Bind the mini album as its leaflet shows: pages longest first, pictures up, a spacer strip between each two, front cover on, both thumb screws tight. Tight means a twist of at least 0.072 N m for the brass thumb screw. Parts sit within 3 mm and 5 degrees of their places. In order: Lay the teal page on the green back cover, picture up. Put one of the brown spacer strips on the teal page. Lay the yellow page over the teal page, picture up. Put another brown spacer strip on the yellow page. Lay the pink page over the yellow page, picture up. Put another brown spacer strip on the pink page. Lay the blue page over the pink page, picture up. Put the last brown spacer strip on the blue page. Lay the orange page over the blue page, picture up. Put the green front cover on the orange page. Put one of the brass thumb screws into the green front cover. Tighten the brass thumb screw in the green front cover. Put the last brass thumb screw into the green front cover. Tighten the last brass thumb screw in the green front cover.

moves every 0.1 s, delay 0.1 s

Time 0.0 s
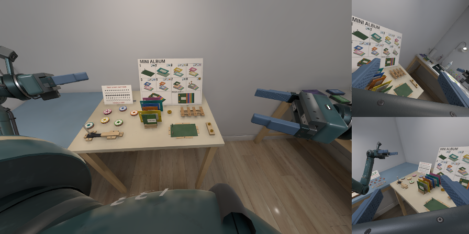C543 R550538311413507550550500587110e604592236 L428536345579507560559465427110e398591267 E520543

hold
B503500505
B510501517
B520503533
B529505548
B537507560
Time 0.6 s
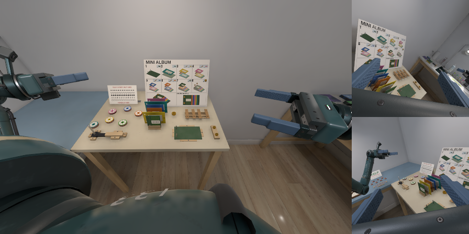C543 R548545315411507546546500589110e604599243 L424543345577507564562465430110e397598266 E520543

B541508567
B543508570
B541508568
B537508563
B531506553
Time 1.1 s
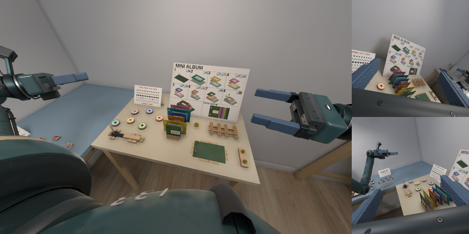C543 R547547315411507545545500589110e604600244 L423544344576507564562465430110e397599264 E520543

B523504539
B514502523
hold
hold
hold
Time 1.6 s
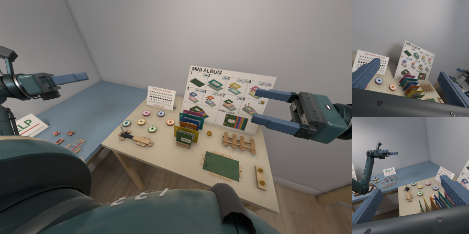C543 R547544308413507549550500587110e600598234 L425542343579507560559465427110e394597265 E520543

hold
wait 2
E499500
E486505
E461514
E435523
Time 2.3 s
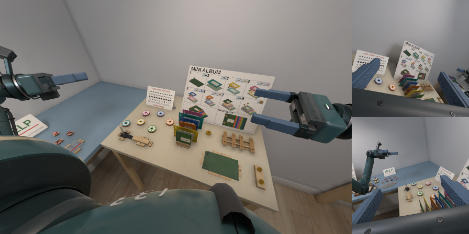C543 R551543308413507549549500587110e605597234 L428541341579507561559465428110e399596263 E518543

E424527
E436522
hold
hold
hold
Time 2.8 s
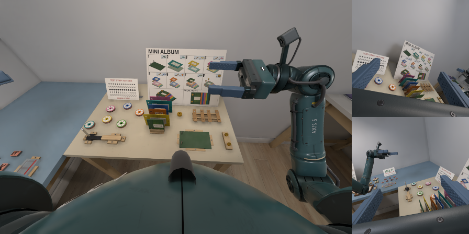C549 R524540322403507521521500598110e597594267 L397538318558507581578465448110e391593234 E501550

hold
hold
hold
hold
R498511500500499494494 L510504506499504504460
R495524499499498489500 L520508512498508508460
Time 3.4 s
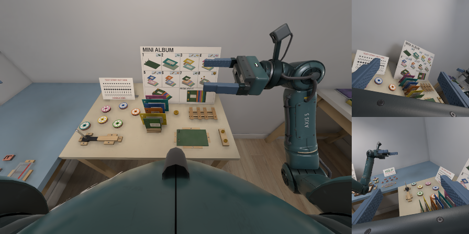C550 R520539321402510516516500599107e597591270 L396536312555509583580466450110e392590228 E500550

R494533499498498484500 L528511517498511511460
R493537499498498482500 L532513519498512512460
R493539499499497481500 L533514520497513513460
R493540499499497480500 L533514520497513513460
R494539499498497480500 L533514520497513513460
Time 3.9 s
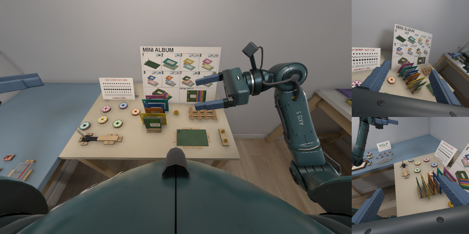C550 R517559321410542511511498599104e602586272 L412543323568526568573481434065e385582234 E500550

R494538499498498481500e498494510 L533514520498513513461
R495538499498498481500 L532513520498513513500
R495539499498497480500 L532513520497513513500e485472525
R495538499499497480500 L531514520497512513500e489472530
R495538499499497481500 L531514520498512513500e494476534
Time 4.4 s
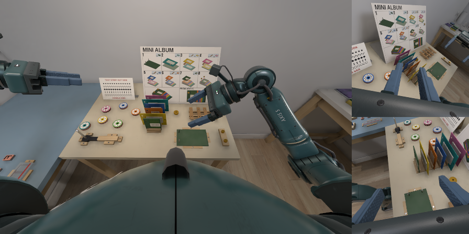C550 R514579320430571505505498600104e600583278 L430550333574547549558493419026e377568247 E500550

R495537499498497481500 L530514520498513513500e502482540
R495536499498497481500 L530513520497513513500e511491546
R496532499499498483500 L530513521497513512500
R497526499499498486500 L531513520498513513500
R499515499500499492500 L531513520498512513500
